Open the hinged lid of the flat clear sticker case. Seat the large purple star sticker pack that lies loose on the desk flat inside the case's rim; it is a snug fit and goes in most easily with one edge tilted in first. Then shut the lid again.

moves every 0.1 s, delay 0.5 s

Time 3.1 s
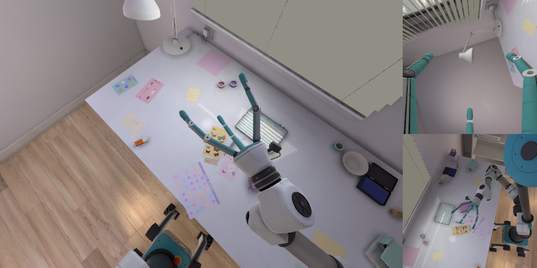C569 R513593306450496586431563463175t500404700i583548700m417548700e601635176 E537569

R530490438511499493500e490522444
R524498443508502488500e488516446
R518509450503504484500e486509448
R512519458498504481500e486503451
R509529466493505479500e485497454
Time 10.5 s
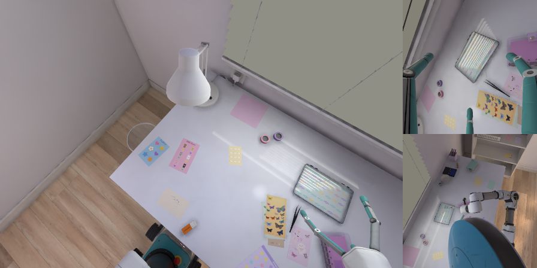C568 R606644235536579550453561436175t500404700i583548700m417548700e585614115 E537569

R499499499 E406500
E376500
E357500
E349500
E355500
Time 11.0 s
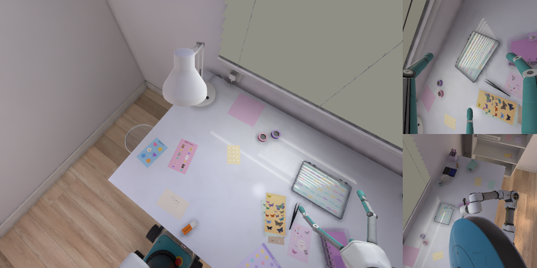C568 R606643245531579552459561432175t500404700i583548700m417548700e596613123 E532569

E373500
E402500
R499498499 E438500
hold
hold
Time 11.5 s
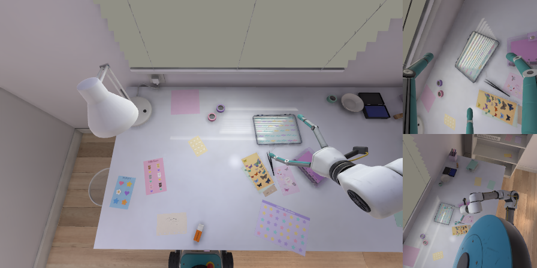C569 R576644310490579560513561422175t500404700i583548700m417548700e647613211 E492569

hold
hold
hold
hold
R498506500t500502500i498499500m502499500
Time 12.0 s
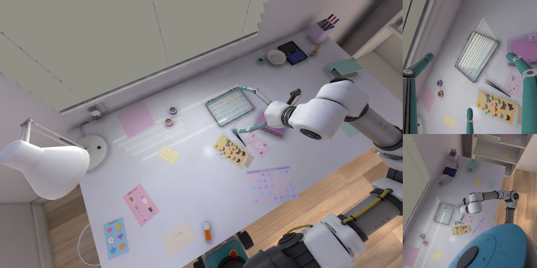C569 R546643331470579553539561431175t500404700i583548700m417548700e647613262 E472569

R497513501t500508500i493496500m507496500
R496520502t500512500i490494500m510494500
R496523503t500511500i490494500m510494500
R496524503t500511500i490495500m510495500
R495524503t500511500i490495500m510495500
R495524503t500511500i491495500m509495500
R495523503t500511500i491494500m509494500
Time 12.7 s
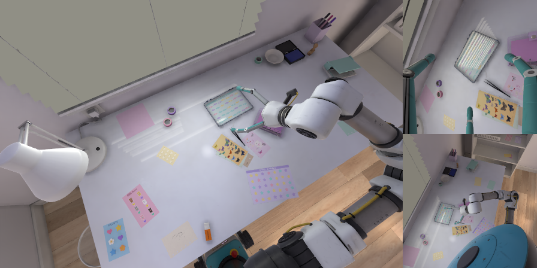C569 R545647332470579553539561431163t500412700i576544700m424544700e647614263 E471569

R496523503t500511500i491494500m509494500
R496524503t500511500i490494500m510494500
R495523503t500511500i490495500m510494500
R496521502t500511500i490494500m510494500
R497514501t500511500i490494500m510494500
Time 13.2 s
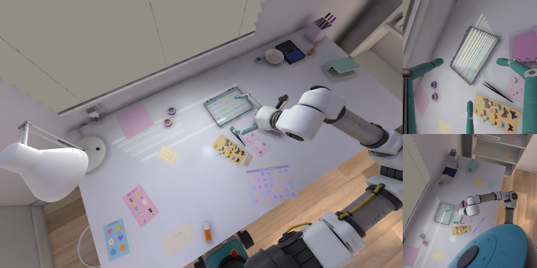C569 R544657334470579553539561431127t500430700i561535700m439535700e647617264 E471569

R498507500t500512500i490494500m510494500
Rt500503500i496498500m504498500
R499499499501500500500t500513498i483490497m517490497
Rt500503500i497498500m503498500
Rt500510499i489494499m511494499
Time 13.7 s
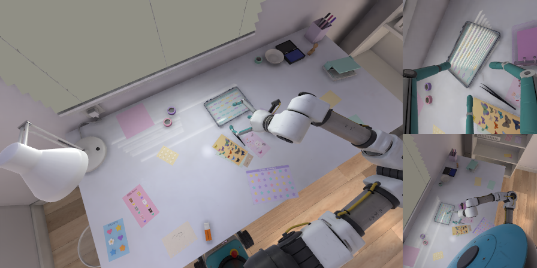C569 R542666336470579553539561431091t500449700i545526700m455526700e647619265 E471569

Rt500497501i505503501m495503501
hold
hold
Rt500498500
R498504500t500497500i503502500m497502500
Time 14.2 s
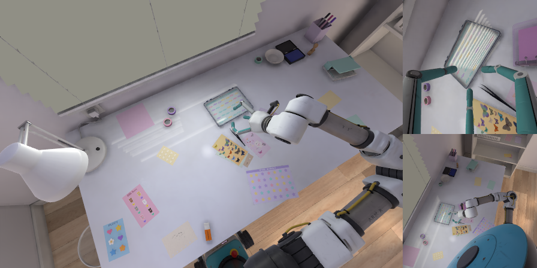C569 R542667336470579554539562432064t500460699i533519699m467519699e647619265 E471569

R496513504
R492526509
R489537513500499501500
R489539514t500503500i497498500m503498500
R492535510t500508499i491494499m509495499
R495526506t500502500i497498500m503499500
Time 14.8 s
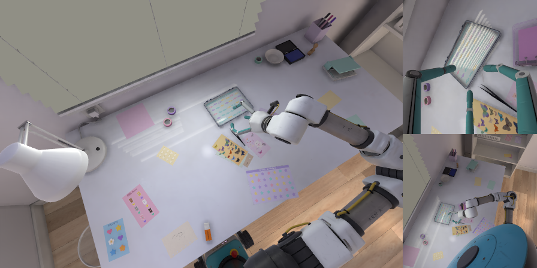C569 R542668336470579554539562432073t500456700i537521699m463521699e646619266 E471569

R497520502500500500500i502501500m498501500
R498515500
Ri504505501m495504501
Rt500499500i504507502m494507502
Ri504510503m494509503
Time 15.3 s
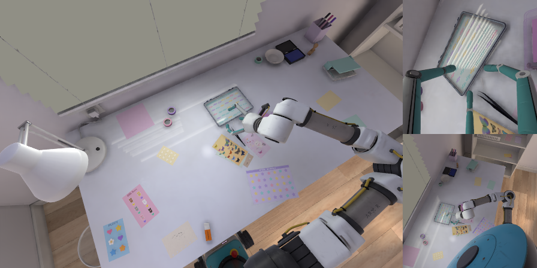C569 R538682341469579553539562432064t500461699i533519699m467519699e643617269 E471569

Ri504511503m493511503
Ri505513503m492513503
R501508501i505514503m492514503
R501504502i506516503m491515503
R501500504i507517503m490516503
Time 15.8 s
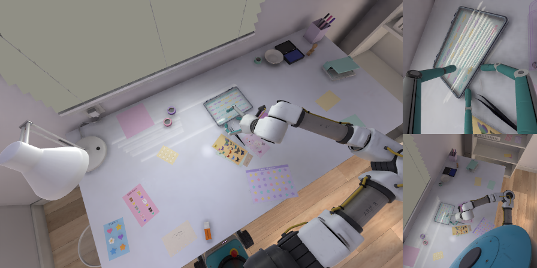C569 R537685342469578554539562432064t500458700i535514697m467514697e642616271 E471569

R500497507i508517503m490517503e498503503
R497496511i509516503m490516503e495497505
R491498520i510514502m490513502
R483500529i511510501
R478503537500501500500m494505500
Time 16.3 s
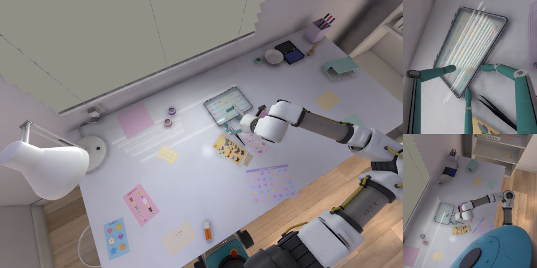C569 R538684343469578554539562432065t500458700i533516698m466516699e642616271 E471569

R475504541i506504501m497503500
R474504542501501500500i503501501m500501500
R474504542i502499501m502499500
R474504542501502501500i500499501m503497500
R474503542i499498500m503497500
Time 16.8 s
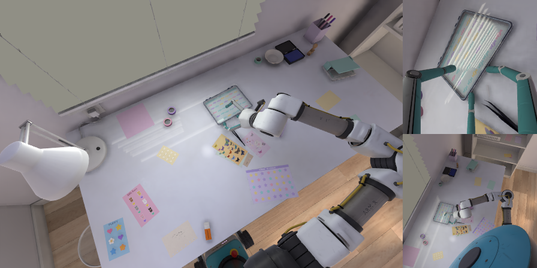C569 R535682348469579553539561431081t500458700i538529700m459529701e638612273 E471569

R475502542i498499500m503497500
R475502542i497499500m503498500e463506524
R477501540i497500500m503498499
R478501536i497500500
R483501528i498500500
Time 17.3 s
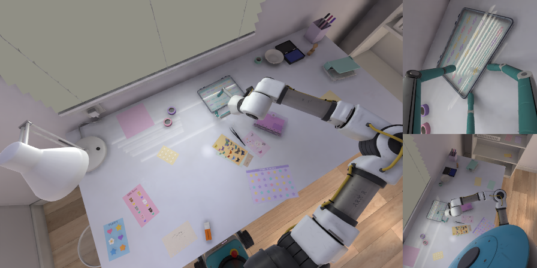C569 R525682366470579553538561430080t500458700i542525701m459526700e620602284 E471569

R487501520m500499500
R491500515
R493500511
R495500507
R496501504501500500500i501500501
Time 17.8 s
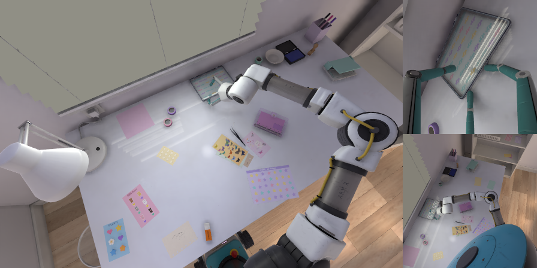C569 R516683381471579554537561430072t500458700i537521700m464522699e607602291 E471569

hold
Ri502497501m500496501
Rm499495501
Ri501496501m499494501
R499502501i501495501m499494501
